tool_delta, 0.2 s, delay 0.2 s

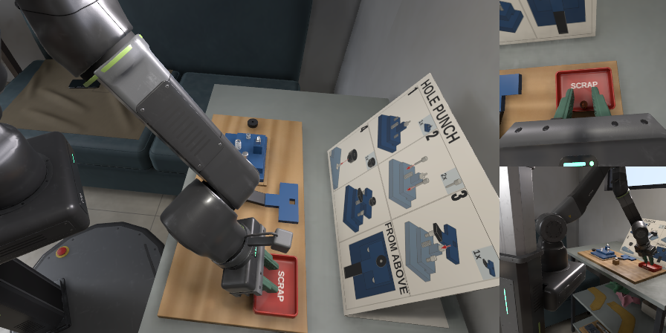R 54 526 177, 50 86 -4, -9 0 -100, 30. Camera 1346, 2 77 64, 100 -3 0

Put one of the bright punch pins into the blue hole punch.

R503499493500499500500
